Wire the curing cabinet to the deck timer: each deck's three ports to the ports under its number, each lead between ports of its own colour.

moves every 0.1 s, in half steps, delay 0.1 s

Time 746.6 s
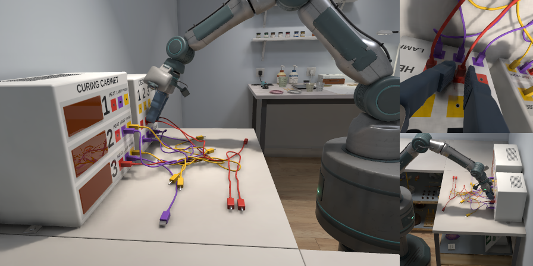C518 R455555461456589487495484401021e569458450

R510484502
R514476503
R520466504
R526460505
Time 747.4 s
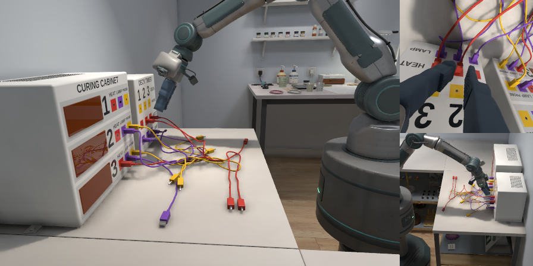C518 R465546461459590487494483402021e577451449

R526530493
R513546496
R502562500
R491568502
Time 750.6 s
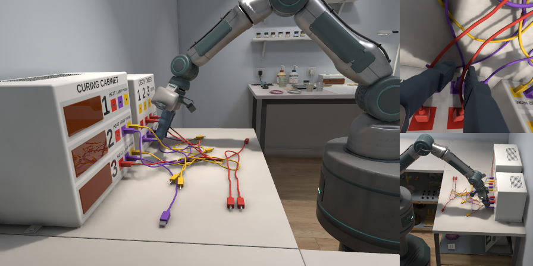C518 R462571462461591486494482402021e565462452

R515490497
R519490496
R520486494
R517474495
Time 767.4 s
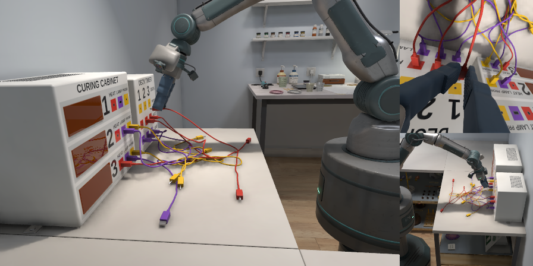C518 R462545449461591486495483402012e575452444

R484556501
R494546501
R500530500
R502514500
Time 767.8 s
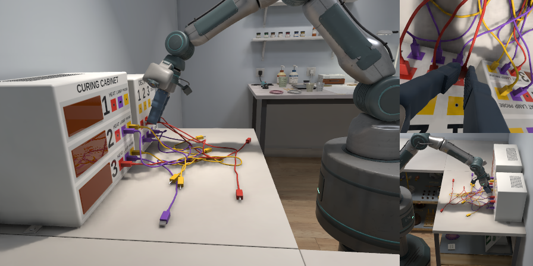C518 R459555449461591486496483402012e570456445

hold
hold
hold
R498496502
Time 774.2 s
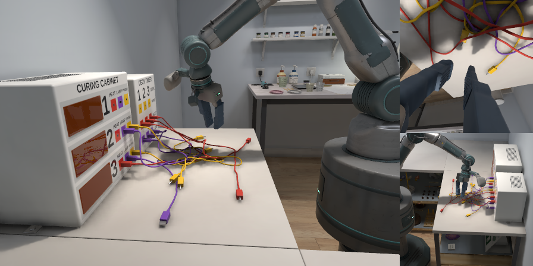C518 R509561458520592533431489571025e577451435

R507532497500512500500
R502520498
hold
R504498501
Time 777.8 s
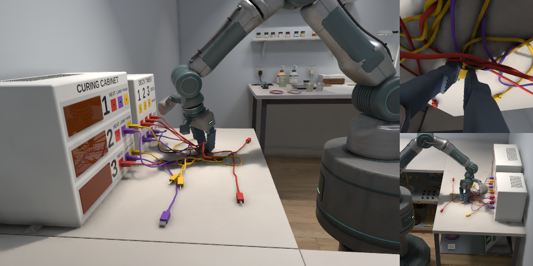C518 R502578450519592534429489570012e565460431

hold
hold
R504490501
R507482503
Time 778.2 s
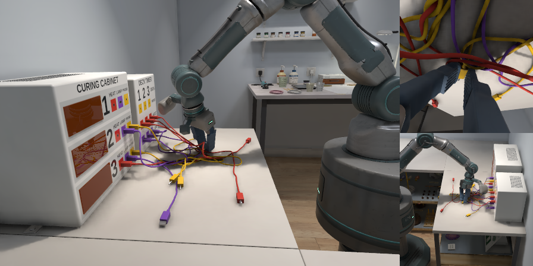C518 R502578450519592534429489570012e565460431

R514470511
R517466516
R514474513
hold
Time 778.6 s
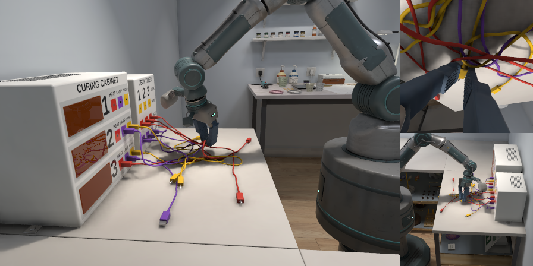C518 R505572452519592533429489570012e569456433

hold
hold
R512488510
R524476525
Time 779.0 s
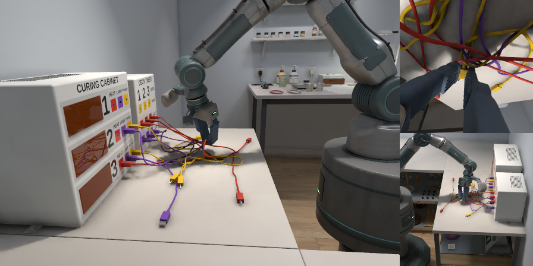C518 R505572453520592534429489570012e570456433

R535460539500496500500
R540452548500490500500
R531450549500480500500
R516454542502472500500
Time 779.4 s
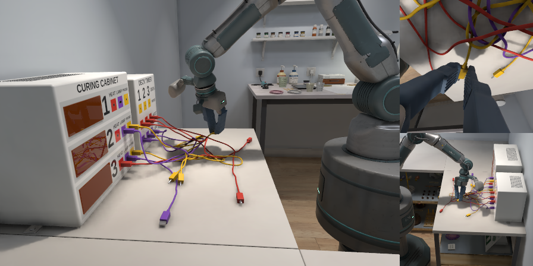C518 R512563462516592535424489564012e580449437

R498460534502460500500
R482464529502450500500
R471466525504444501500
R468468520504442503500
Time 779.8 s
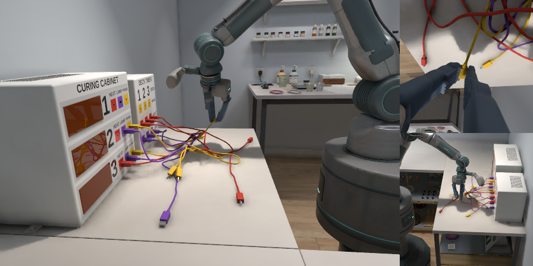C518 R509556469503592540406489534012e587445438

R462472515502440502500
R459474513500440502500
R455478510499440504500
R456480508501438504500
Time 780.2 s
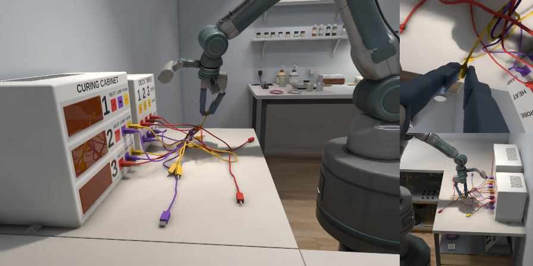C518 R500551471484591538401488489012e591442439

R454480505501438504500
R452478505499440504500
R452480505497440504500
R454480505499440504500
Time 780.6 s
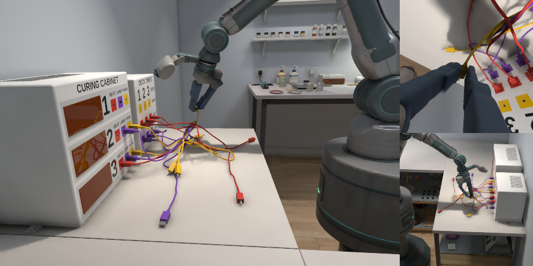C518 R489547472468591527416486447012e593442442

R455480504499440504500
R453480503497440504500
R450482505498440502500
R449482502498440502500
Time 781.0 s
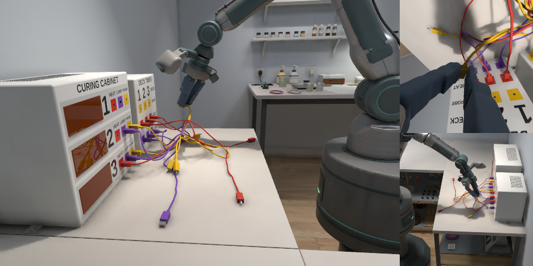C518 R479543473458590510448485416012e590444446

R449484500497440504500
R451486503497444504500
R453492503498454502500
R453496503498466502500
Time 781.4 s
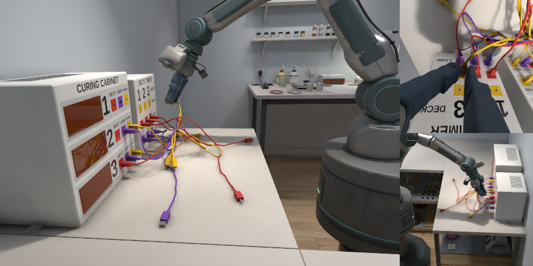C518 R468541473457590491485483403012e581449452

R461502503498480502500
R471504503500490502500
hold
R498498500
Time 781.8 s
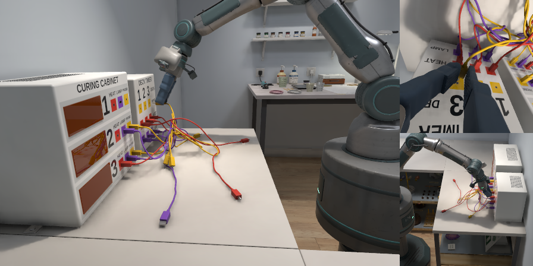C518 R462543474457589486495483402012e575454454

R502494500500500500500
hold
hold
hold
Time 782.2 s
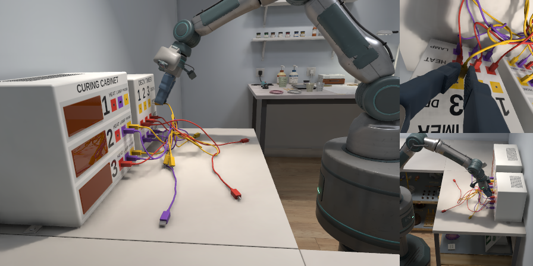C518 R462542474458589486495482402012e575454454

R498498502
R494498501
R492498500
R492498500
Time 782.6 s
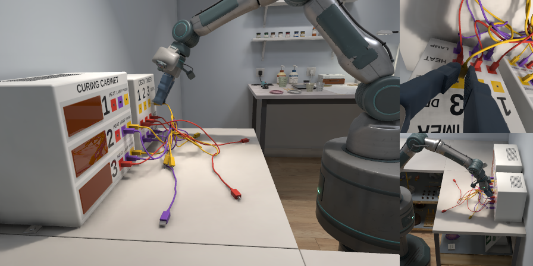C518 R460542474458589486495482402012e574455455

R491498502
R491496502
hold
R496496501
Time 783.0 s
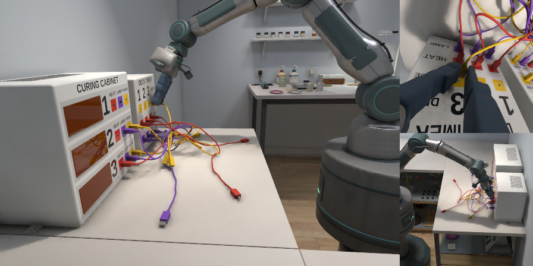C518 R459543474458590486495482402012e572456455

hold
hold
R493496503
R487496502
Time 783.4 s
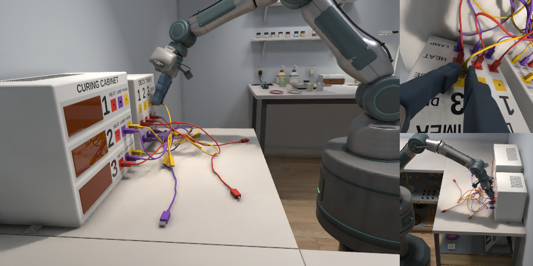C518 R458542474458590486495482402012e572457455

R483496503
R483498503
R479498502
R475498503
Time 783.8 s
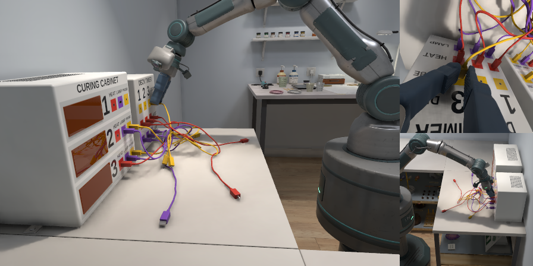C518 R457542474459590485495482402012e570458455

R473500503
R471500505
hold
hold
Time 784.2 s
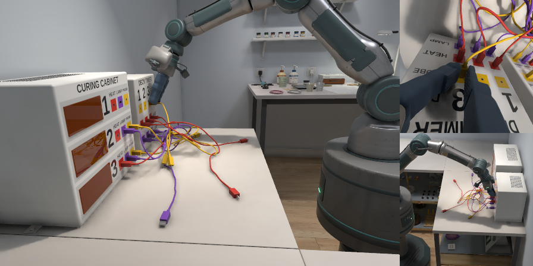C518 R456542474460590485495482402012e569460456

hold
R477502504
R475502503
hold
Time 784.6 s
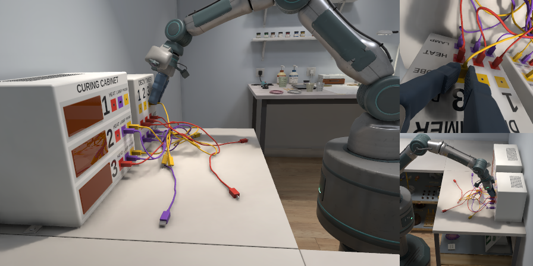C518 R456542474460590485495482402012e568460456

hold
hold
hold
R484500501
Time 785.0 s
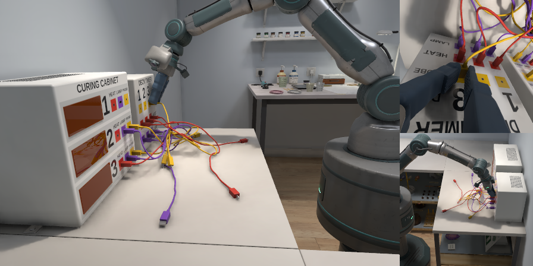C518 R456542474460591485495482402012e568460456

R492500500
R496498499
R500498498501500504510
R500498498499500504509
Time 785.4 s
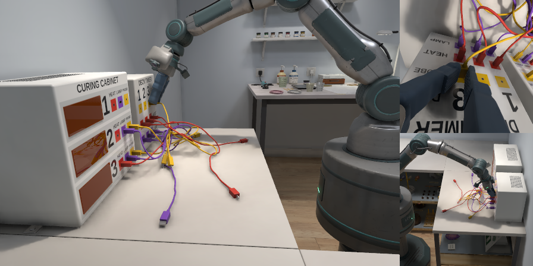C518 R456542474458590486495482402013e570458455

hold
R501496496
R503492496
R507484497
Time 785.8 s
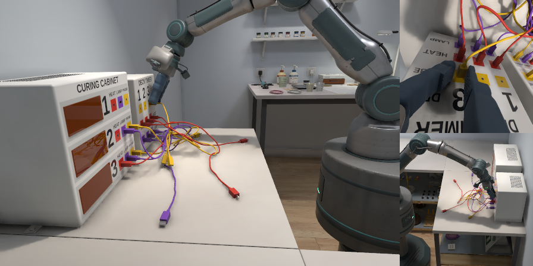C518 R456542474458589485496482402021e571458455

R512474500
R521468498500496498500
R524466492501490496500
R526472479501478494500
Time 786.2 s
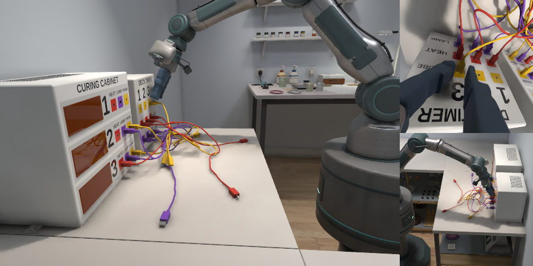C518 R459536473459590484499482402021e574455455

R531484463504466491500
R534498448505456487500
R534504437505450485500
R533510433507446483500
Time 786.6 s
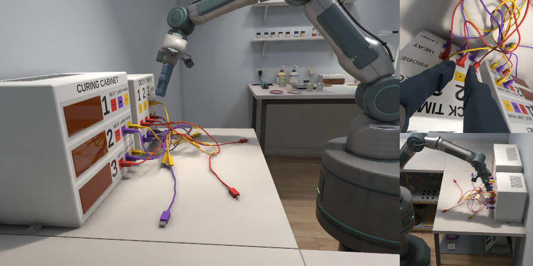C518 R466535463473593477527484405021e573455452

R533514433509444483500
R533518433509444485500
R533518435511446486500
R530520437512446488500
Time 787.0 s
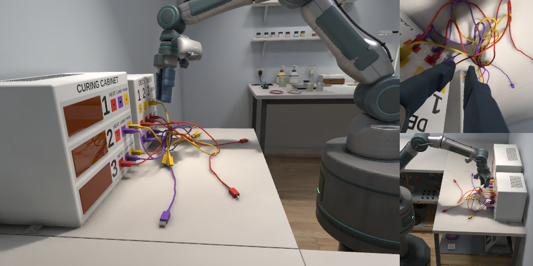C518 R472539449493597477562486422021e569458447

R528520436514444489500
R528522438514446490500
R528522438516446493500
R528522440518446493500
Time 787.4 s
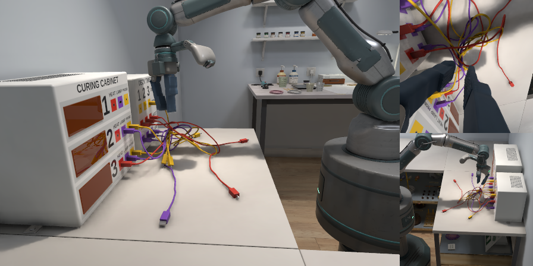C518 R478544435507599489587488452021e566459438

R526522440517446495500
R525524442517446497500
R525526442516446499500
R521530445518446501500
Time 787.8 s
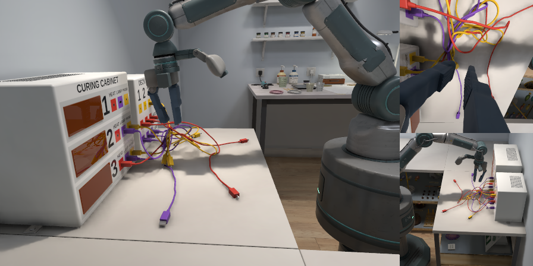C518 R483550422511599506599490489021e567459428

R514534450518446501500
R503540462516452503500
R497546475513460505500
R494552491509468504500
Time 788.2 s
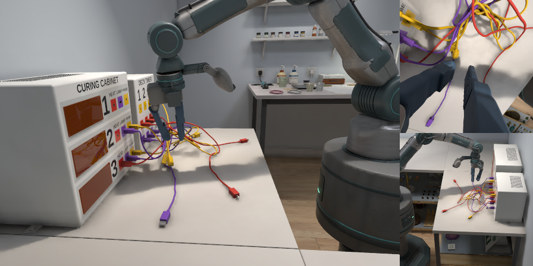C518 R483559414504598521597491524021e567460420

R492552500507478503500
R493542507504488503500
R497530507
R498512508
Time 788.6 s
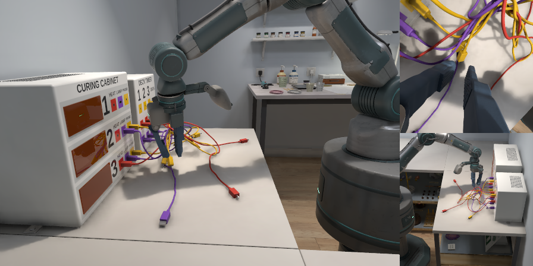C518 R481569414500597524594491534021e564463418

R501502504
hold
hold
R503498507504492513500
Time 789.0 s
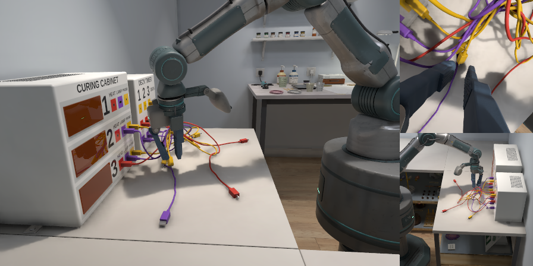C518 R481570415500597524594492534021e564463418

R502498513505486527500
R503496515504482533500
R503498517504482533500
R503498517506482532500
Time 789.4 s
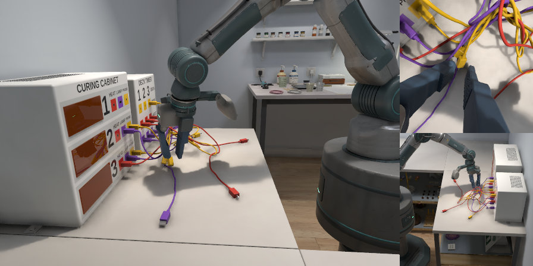C518 R481570418476594526589510545021e573455420

R502498513505484529500
R498506508503490519500
R495516507501496506500
R491518506
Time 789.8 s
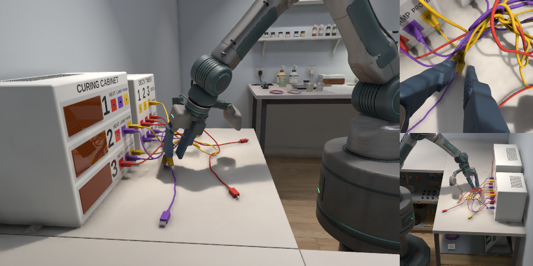C518 R480572420461589525582521553021e576453420

R493514507
R497510506
R499506504
R500502502
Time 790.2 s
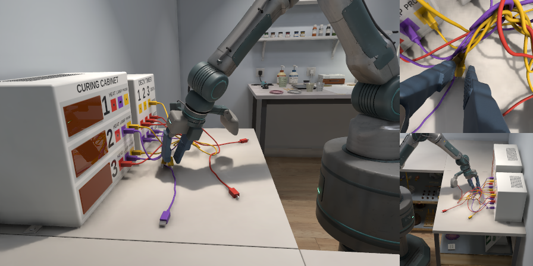C518 R479575421461589525582521553021e573454420

hold
hold
hold
R502496500
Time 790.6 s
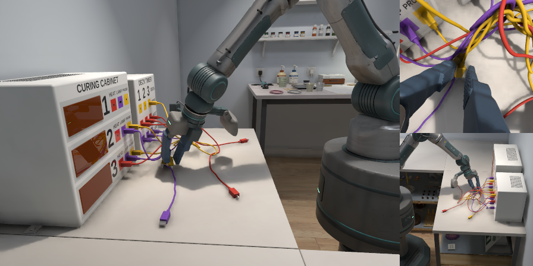C518 R478575421461589525582521552021e573455420

R500494500500500500479
hold
hold
hold
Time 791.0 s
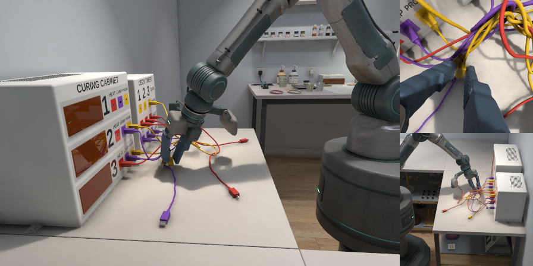C518 R478575421461589525583521552008e573455420

R502496502
hold
R502496500
R502490500
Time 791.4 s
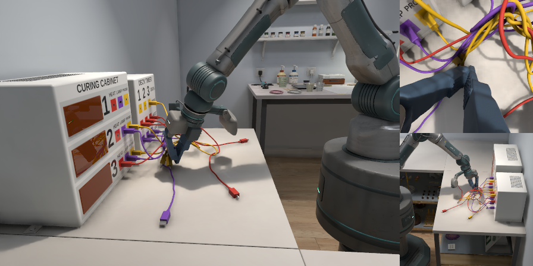C518 R478575421461589525583521552000e573455420

R502482500
R502470500
R504464501
R504474501
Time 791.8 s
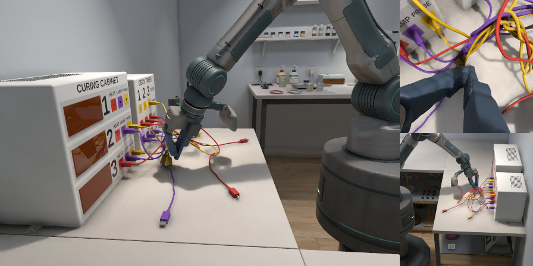C518 R478570421461589525582521553000e576453421

R502490500
hold
hold
R506502499500500500523
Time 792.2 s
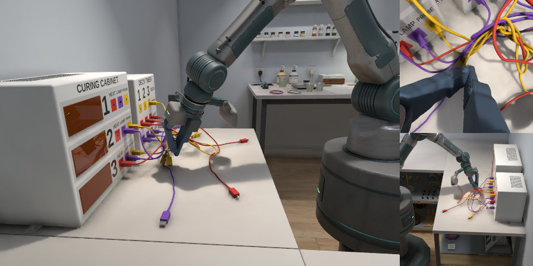C518 R478569421461589525583521552000e576452421

R513506496
R515510495
R513508496
R508504500
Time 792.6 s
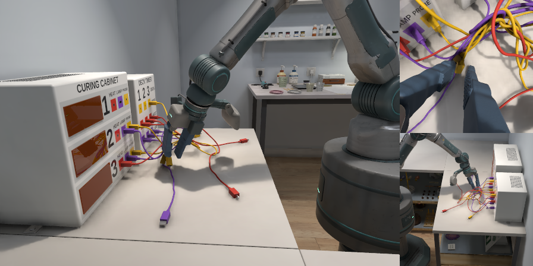C518 R480571420461589526583521553023e576452420

hold
hold
hold
R495496503504494511500
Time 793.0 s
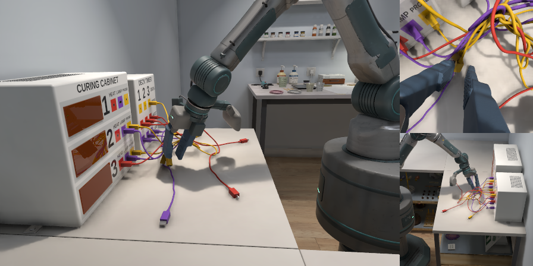C518 R481571420461589525583521552023e576452420

R489496502506488520500
R489504502503490515500
R491510504501496506500
R491514506
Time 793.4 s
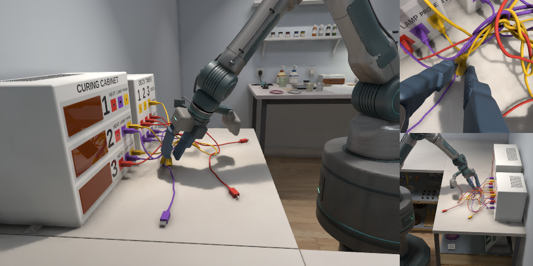C518 R478573421452584525577527558023e576452420

R495510505
R497508504
R498506502
R500502502
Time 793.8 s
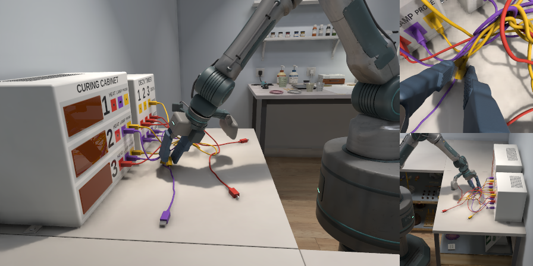C518 R476575421452584525577527558023e574454420

hold
hold
hold
R500496498500500500496
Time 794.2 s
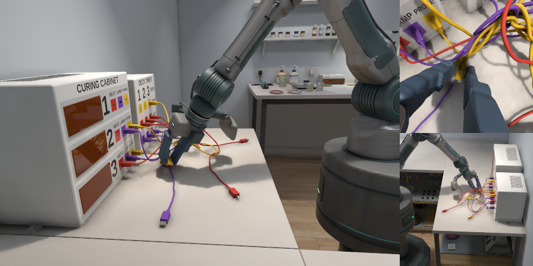C518 R476575421452584525577527558023e574454420

R498496498500500500477
hold
hold
hold
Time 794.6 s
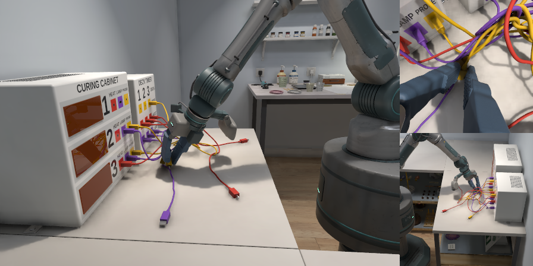C518 R476575421452584525577527558012e574454420

hold
hold
R504480501
R507458497500502500500
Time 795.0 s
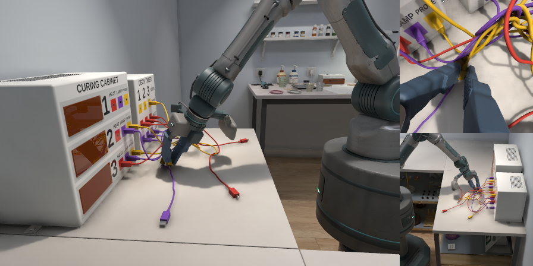C518 R476574421452584525577527558012e574454420

R514436490499506496500
R521424484497514493500
R530426479494522491500
R534440480490530486500
